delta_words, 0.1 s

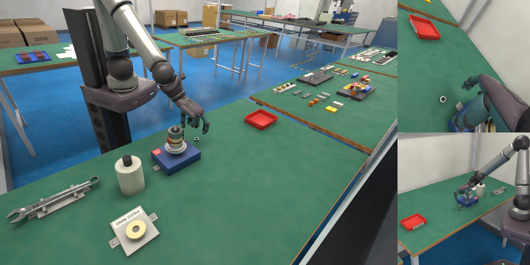R -2 455 675, 0 100 0, 94 0 -34, 72, tips 15 5 125, 24 89 126, 6 95 126, -10 40 66, -21 39 59. Base. Camera 542, 2 58 82, 100 -4 0

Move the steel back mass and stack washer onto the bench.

R left 27 up 36 near 42 cw 12 close 6t500503500i500497500m500495500r500500500l500500500 B500500500
